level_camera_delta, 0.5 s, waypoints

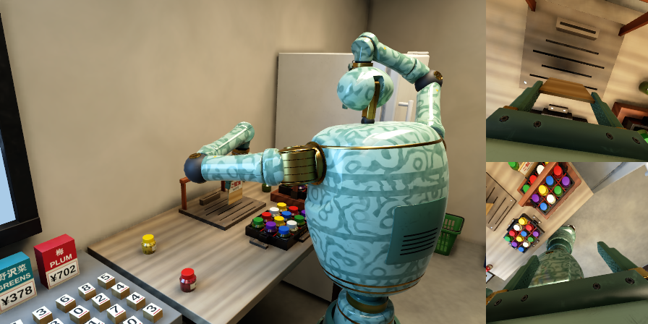R 433 190 1299, 0 100 0, 92 0 38, 110. L -24 503 1297, -13 99 9, 60 0 80, 89. Base. Camera 642, 0 31 95, 100 -1 0

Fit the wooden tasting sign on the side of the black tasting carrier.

R500500500500500500500 L592504430499501499490 B500500500
